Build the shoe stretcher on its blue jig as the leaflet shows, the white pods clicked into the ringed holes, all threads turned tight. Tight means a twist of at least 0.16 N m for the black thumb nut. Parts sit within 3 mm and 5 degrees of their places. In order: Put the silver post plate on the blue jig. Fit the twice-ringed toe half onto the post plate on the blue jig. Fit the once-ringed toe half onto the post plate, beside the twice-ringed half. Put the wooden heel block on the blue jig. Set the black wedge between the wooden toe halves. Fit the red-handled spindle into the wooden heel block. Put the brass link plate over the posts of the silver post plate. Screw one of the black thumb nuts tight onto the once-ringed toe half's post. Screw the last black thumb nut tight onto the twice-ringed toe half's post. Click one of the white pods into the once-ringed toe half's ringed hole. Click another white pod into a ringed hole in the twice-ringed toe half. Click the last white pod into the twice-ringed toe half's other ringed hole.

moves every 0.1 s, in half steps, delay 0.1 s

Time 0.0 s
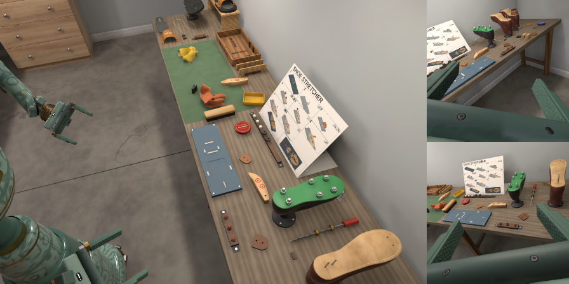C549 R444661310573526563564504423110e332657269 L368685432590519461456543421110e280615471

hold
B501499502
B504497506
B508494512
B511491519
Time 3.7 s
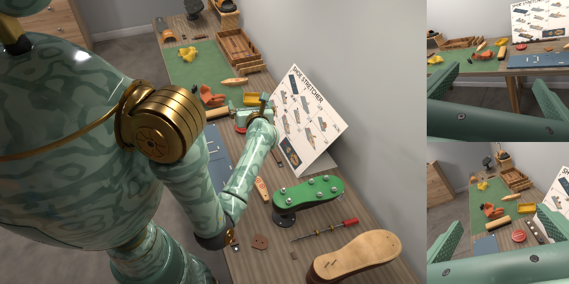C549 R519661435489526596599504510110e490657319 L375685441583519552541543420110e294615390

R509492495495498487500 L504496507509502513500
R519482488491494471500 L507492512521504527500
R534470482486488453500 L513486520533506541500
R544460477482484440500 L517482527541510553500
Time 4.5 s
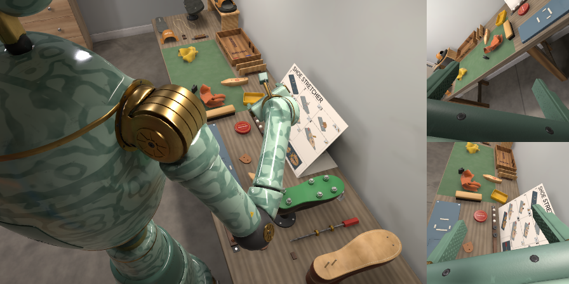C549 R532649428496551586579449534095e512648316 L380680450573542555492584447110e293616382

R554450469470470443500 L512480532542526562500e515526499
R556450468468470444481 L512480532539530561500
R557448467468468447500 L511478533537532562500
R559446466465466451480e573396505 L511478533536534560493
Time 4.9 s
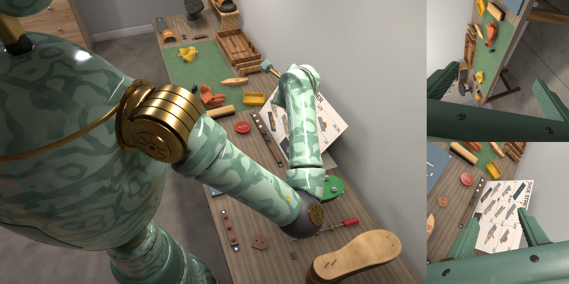C549 R545638421504569572540433562058e533630315 L383676457561556556444580481110e297622381

R563442465462464454500e563392512 L512476532535538558500
R564440462460464458492e551394516 L511474533534540559495
R565436461457466462500e540402520 L510474531532542560500
R569434459456468464500e528424531 L510474531531546558494
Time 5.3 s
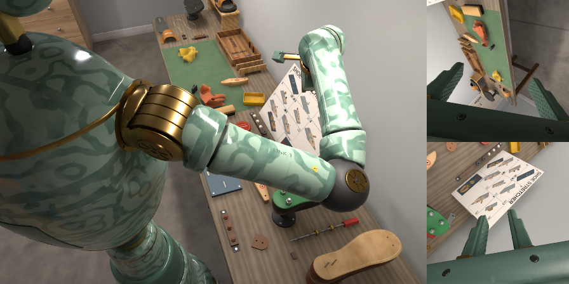C549 R558625413513585551498448586030e547607317 L386670464549567556414547521098e297618396

R568434457456470469500e518450543 L508472532530548557500
R563438460459474474500 L507470530529550555495
R546454471468482483500 L508470532526554554500
R527472483481490490500 L508468532526556554495
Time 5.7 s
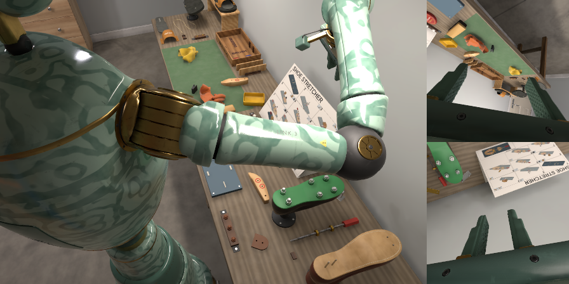C549 R573612404524593527471480593030e552595324 L388664471540573555419500559087e300613410

R512488493491496496500 L508468532527556551500
L508466532526558550495
L508466532524560550500
L507466530524560550494
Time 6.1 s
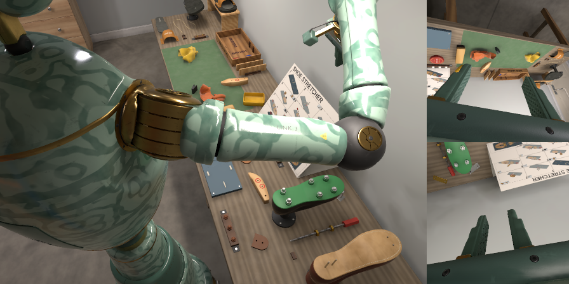C549 R575609403526594522467487594030e552593328 L389657479535577554459461583077e304611418

L507466530524560550500
L506466533523562549494
L508464532523562549500
L507464530523564549495
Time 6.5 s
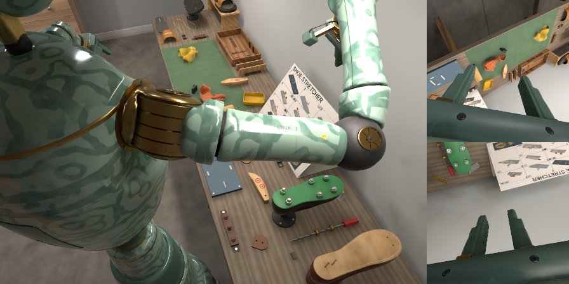C549 R575609403526594522467487594030e552593328 L391649487529580553525440576065e310608427

L507464530523564547500
L505464531523564547500
L505464531521564548500
L507464530521564548500
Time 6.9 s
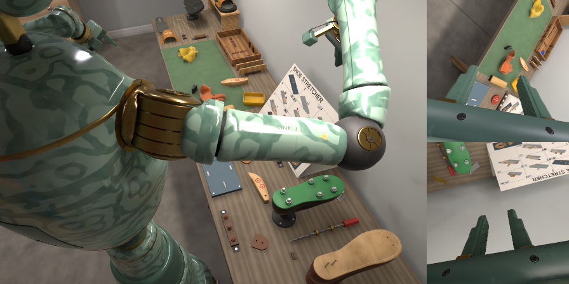C549 R575609403526594522467487594030e552593328 L393641494526581552576449541060e314605432

L507464530521564548500
L507464530520564546500
L507464530520564546500
L506464528519564544500
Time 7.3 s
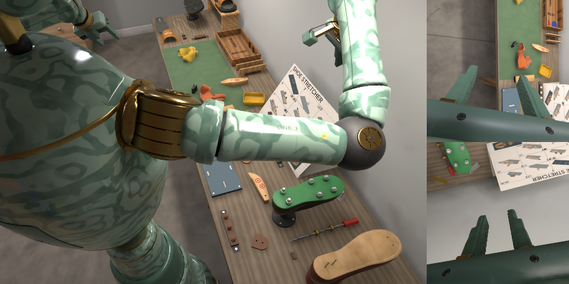C549 R575609403526594522467487594030e552593328 L394634500523582553596474498060e318603436

L505470522515552537500
L504480516511536526500
L502490508507518512500
hold
